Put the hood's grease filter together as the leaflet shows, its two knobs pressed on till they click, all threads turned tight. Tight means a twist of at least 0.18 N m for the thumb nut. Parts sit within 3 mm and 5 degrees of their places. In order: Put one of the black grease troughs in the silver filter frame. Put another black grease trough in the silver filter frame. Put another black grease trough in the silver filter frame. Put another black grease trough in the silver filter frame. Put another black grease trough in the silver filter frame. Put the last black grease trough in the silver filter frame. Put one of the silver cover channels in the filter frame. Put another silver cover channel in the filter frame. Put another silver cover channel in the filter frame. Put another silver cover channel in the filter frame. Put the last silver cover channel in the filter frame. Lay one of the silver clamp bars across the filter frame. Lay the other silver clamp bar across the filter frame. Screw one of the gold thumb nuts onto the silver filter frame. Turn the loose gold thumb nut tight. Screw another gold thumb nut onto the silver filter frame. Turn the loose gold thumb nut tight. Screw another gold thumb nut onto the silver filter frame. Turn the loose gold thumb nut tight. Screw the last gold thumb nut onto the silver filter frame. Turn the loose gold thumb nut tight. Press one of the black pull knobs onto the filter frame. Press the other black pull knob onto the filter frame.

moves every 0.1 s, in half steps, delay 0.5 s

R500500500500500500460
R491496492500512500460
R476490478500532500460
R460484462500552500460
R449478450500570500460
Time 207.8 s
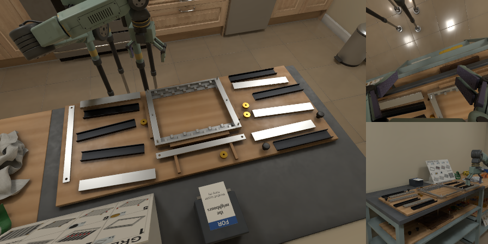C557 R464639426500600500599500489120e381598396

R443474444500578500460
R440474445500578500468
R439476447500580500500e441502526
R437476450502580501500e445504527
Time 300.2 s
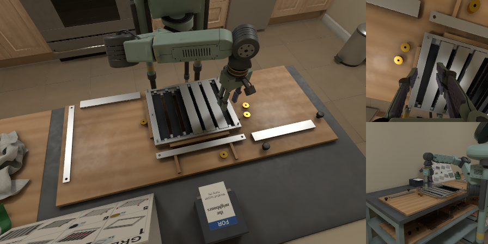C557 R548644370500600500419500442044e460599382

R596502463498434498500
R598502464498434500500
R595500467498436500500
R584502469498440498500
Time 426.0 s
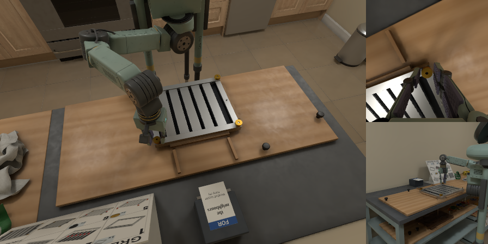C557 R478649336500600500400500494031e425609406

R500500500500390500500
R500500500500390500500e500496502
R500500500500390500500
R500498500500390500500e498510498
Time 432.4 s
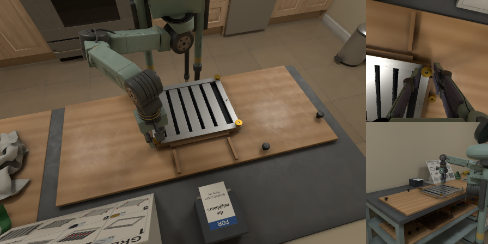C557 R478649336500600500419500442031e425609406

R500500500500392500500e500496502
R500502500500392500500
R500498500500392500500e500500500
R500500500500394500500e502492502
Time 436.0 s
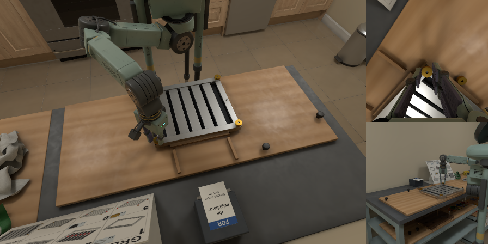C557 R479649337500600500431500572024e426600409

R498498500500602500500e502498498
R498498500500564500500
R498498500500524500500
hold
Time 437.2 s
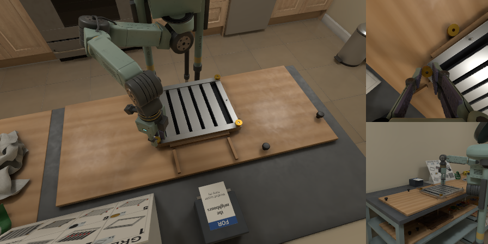C557 R478649337500600500521500598028e426601409

R502500498500396500500e503500497
R500500500500396500500
R500500502500394500500e498504502
R500502500500394500500e499494504
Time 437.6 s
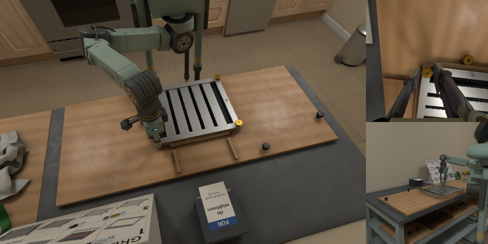C557 R478649337500600500446500584031e425608407

R500500500500396500500
R500498500500396500500e500498502
R500500500500394500500e499494506
R500500500500396500500
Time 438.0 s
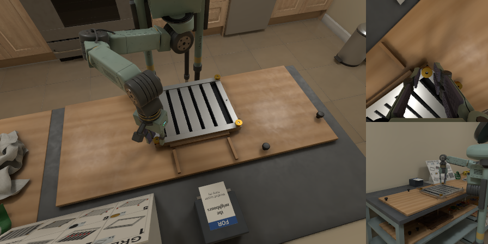C557 R478649337500600500405500531031e425609406

R500500500500394500500e500502500
R500502500500394500500e500496502
R500500500500396500500
R500500500500398500500e500502498
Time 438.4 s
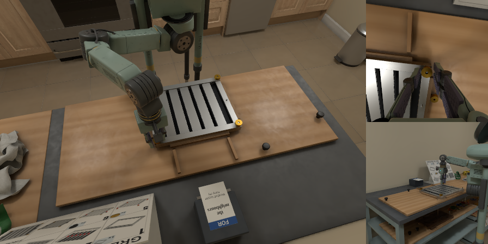C557 R478649337500600500415500448031e425608406

R500502500500398500500e502494502
R500500500500394500500
R500500500500394500500e500496502
R500500500500396500500e502490502
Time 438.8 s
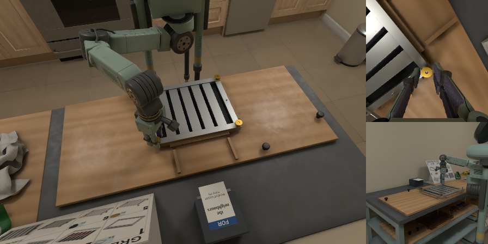C557 R478649337500600500477500403031e425610406

R500498502500396500500
R500500500500396500500e500500500
R500502498500410500483e502492502
R500500500500480500500
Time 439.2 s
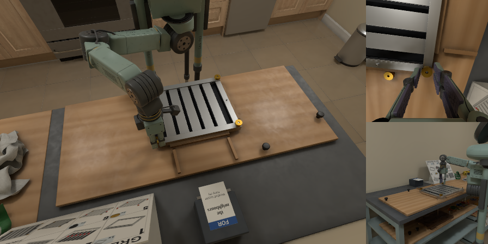C557 R479650336500600500551500414031e425609406

R500500500500558500500
R498500500500596500500
R500500500500604500500
R500500500500602500500
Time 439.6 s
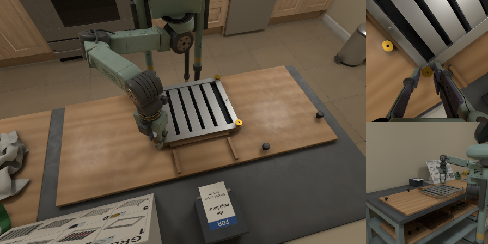C557 R478649336500600500593500464031e425609406

R500500500500602500500
R500500500500604500500e503488503
R500500500500604500500
R500500498500604500500e500500498
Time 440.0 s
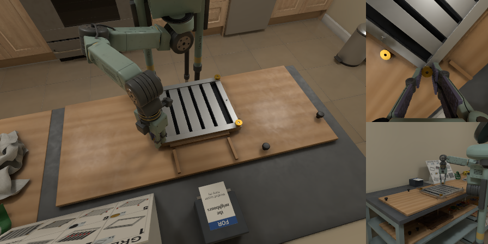C557 R478649337500600500565500424023e425604408

R500500498500602500500e501504496
R500500498500604500500
R500500498500602500500e500502498
R500500498500604500500
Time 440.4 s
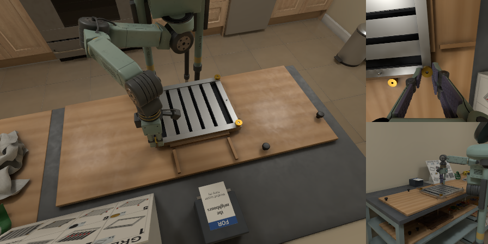C557 R478649337500600500505500400023e426601409

R500498498500600500500e500502498
R500498498500602500500e500502498
R498498498500602500500e502496500
R498498498498584500500e498506498
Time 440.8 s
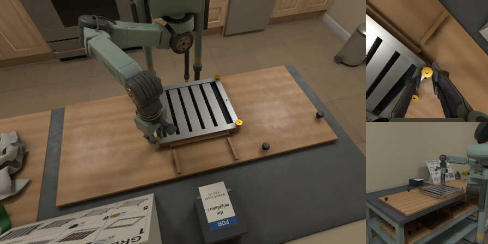C557 R478650337500600500427500432023e426600409

R498498498498566502500e497512495
R498498498500556502500
R498498498500554500500
R498498498500554502500e503490503
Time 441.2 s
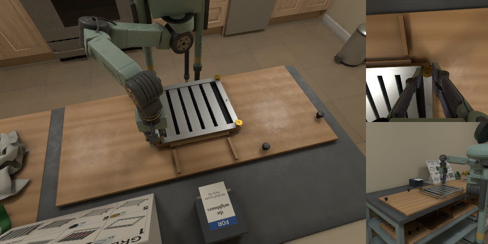C557 R479650337500600501400500490023e426600409

R498498498500554502500e498508498
R498498498500554502500
R498498498500554502500
R497498497500554502500
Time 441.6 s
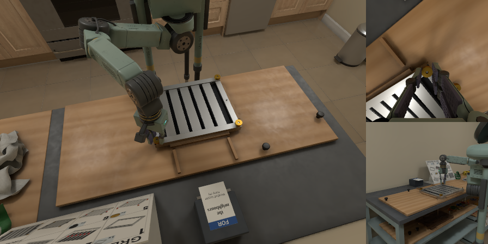C557 R479650337500600501410500543023e426600409

R497498497500554502500e498504500
R497498497500554500500e493518494
R497498497500554500500
R498498500500554502500
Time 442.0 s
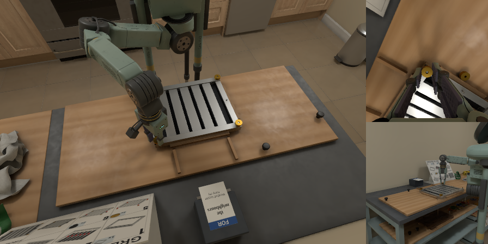C557 R479650337500600501434500575023e427600410

R500500500500484500500
hold
hold
hold
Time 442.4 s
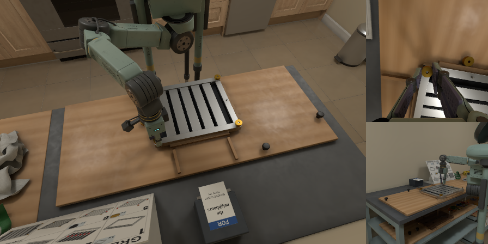C557 R479650337501600501467500595023e426601409

hold
R500500500500518500500
R500500500500534500500
R500500500500526500500
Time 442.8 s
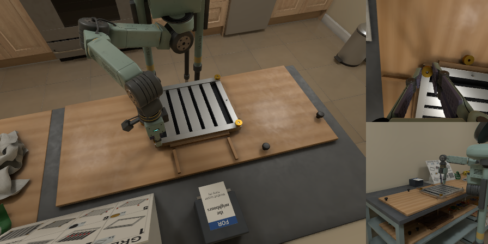C557 R479650337501600501462499592023e426601409

hold
R500500502500504500500
hold
hold
R500500502500502500511
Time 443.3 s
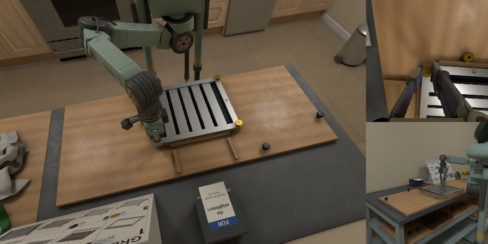C557 R479650337501600501473500596023e426600409

hold
R500498502
hold
R500498498
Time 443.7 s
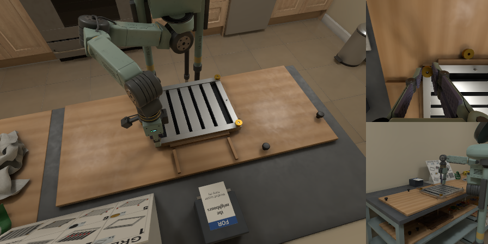C557 R479650337501600500477500597023e427599410

R500488498
R500478502500494500500
R491474512500468500500
R483478523500438500497
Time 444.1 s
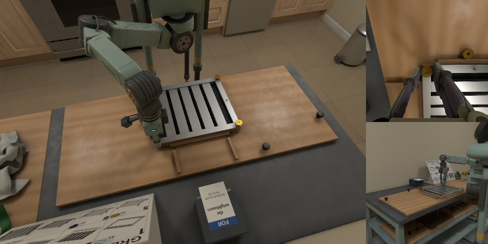C557 R479649337501600500477500597034e426599410

R479488532500416500500
R476494536500404500500
R474498535500402500500
R474500537500400500500
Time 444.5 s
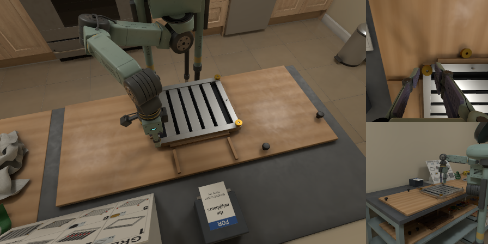C557 R479647337501600500476500597034e427598410

R474502537500402500500e479512532
R474500535500400502500e479504539
R476500536500402502500e483496539
R476500536500402500500e481504539
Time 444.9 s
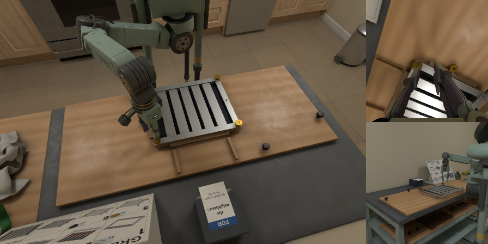C557 R474644344500600500421500561031e421604416

R476500534500408500500e485498540
R480500528502420500500e487504532
R488500518502450500500
R494500507500478500500
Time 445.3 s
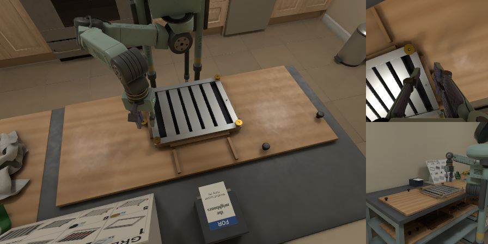C557 R469644351500600500400500502031e417606421

hold
hold
hold
hold
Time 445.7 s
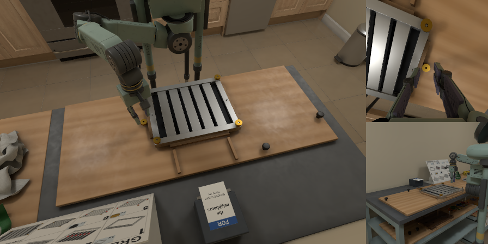C557 R463644359500600500424499435031e413607430

hold
R500502500
hold
hold
hold
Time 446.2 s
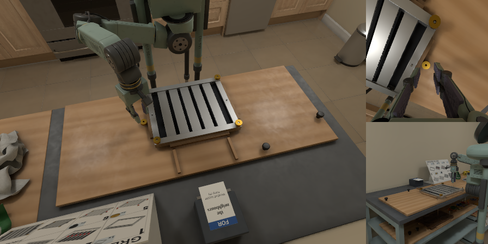C557 R463644359500600499427499431031e413608430

R502520502500500498469e500492508
R503538503e501484516
R502540502e499492512
R500532502500500500500
R500530502
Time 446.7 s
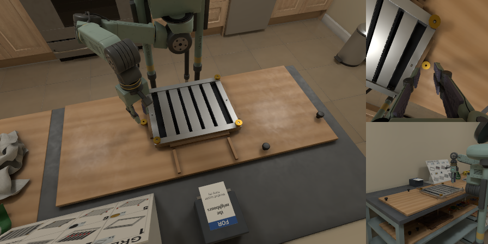C557 R463644359500600499427499432031e413608430

R498524500
R490512498
R480504496
R475504493
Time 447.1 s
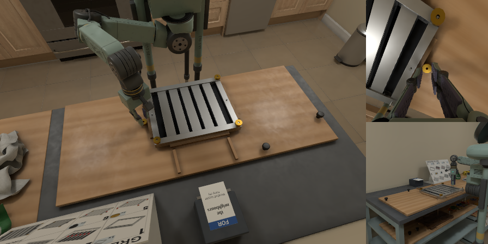C557 R463652360500600500427500431013e412607432

R475502493
R483488494
R492470498500500502529
R500452500
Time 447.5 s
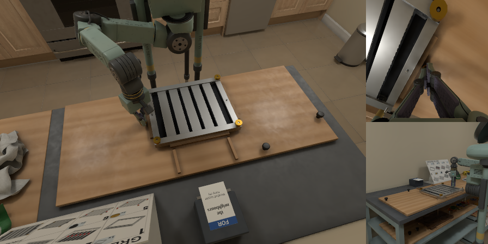C557 R462654359500600500427500432000e412608433

R500448500
R500464500
R500484500
R500496498
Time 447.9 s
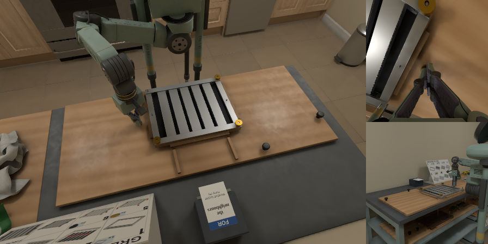C557 R458652358500600500427500432000e412608434

hold
R500500500
hold
R500502500500498500500
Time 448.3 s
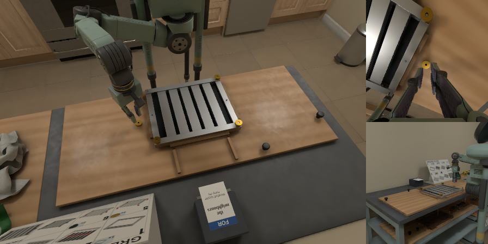C557 R458644358500600500427500432026e413604434

R500508500500492498500
R502514500500482498500
R502522500500472500500
R504528501500466500500
R504528501500468500500
R502528500500470500500e497506503
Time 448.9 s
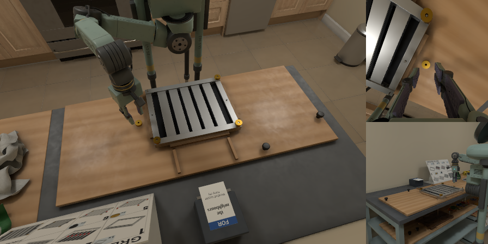C557 R458644358500600500427500431035e413604434

R502532502500480500500e502488509
R500534502500490500500e500492510
R500522500e499500504
R500508500e498506500
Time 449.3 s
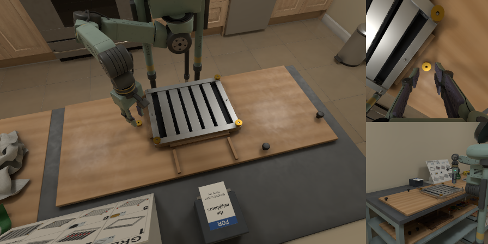C557 R459649358501600500444500417035e411610432

Re500502500
R500500500500500500480
hold
hold
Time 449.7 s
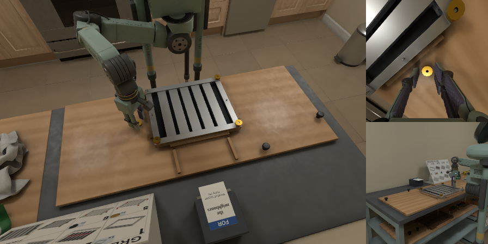C557 R459656358500600500455500411035e411609434

hold
hold
hold
hold
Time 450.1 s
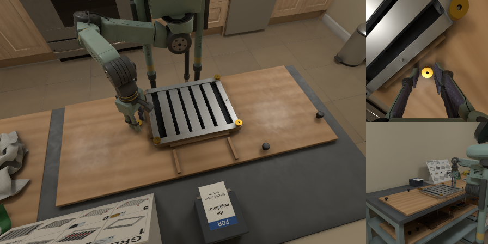C557 R459656358500600500455500411034e411609434

hold
hold
hold
R500476500500480500500
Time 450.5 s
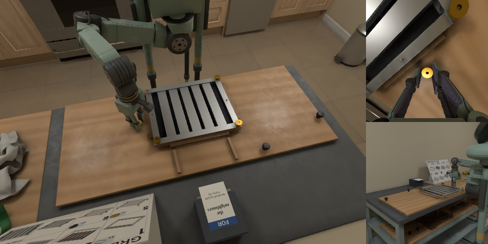C557 R459656358500600500455500411024e411609434

R499450504500456500500
R503442517500430500500e501490504
R505450534500414500500e502478521
R509466555500404500500e496486538
R510486568500406500500e491494551
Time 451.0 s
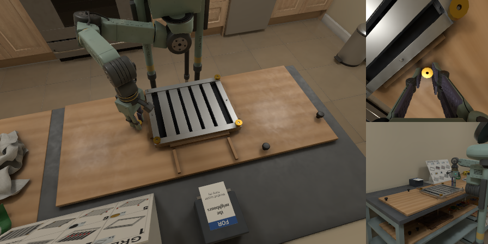C557 R459656358500600500457501410023e411609434

R511498574500404500500e489498561
R512500578502402500500e490504557
R512500578502404500500e492506558
R512500578502404498500e497500563
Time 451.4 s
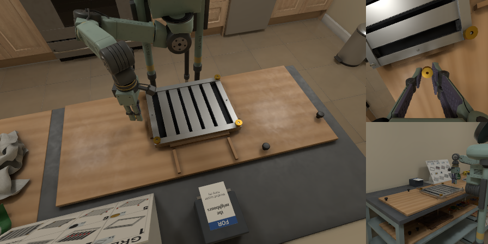C557 R459645362500600500502500400023e412606436

R512504570502412498500e496504556
R509506561502426500500e501498553
R504508538502454500500e502496537
R503506515502482498500e500498518
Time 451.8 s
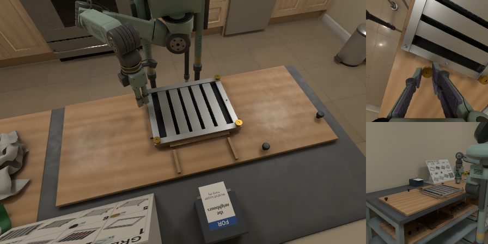C557 R462643378500600499567500425023e410606448

R502504500500496498500
R500502498
hold
hold
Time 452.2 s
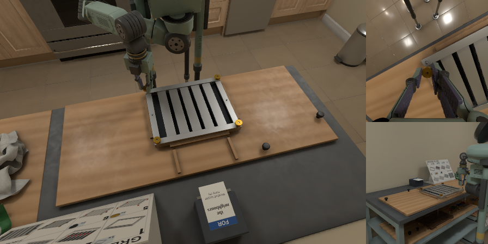C557 R464644394500600500599500485023e409606462

R498502500500494500500
R498508502500480500500e497512497
R500510502500472500500e500504502
R500508500500468500500e503494505
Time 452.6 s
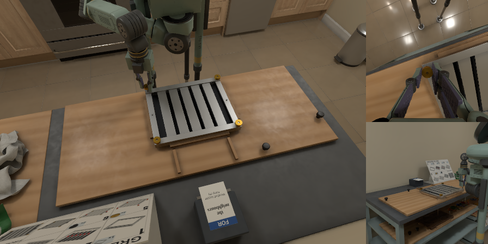C557 R464645395500600500599500489023e409606463

R500508500500464500500e498504502
R500508500500462500500e494518491
R500506500500466500500
R500506500500480502500
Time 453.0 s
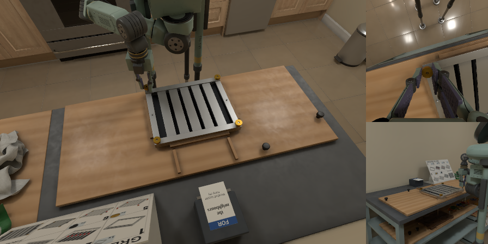C557 R464646395500600500600500501023e409608463

R500506500500494502500
R500506500
hold
hold
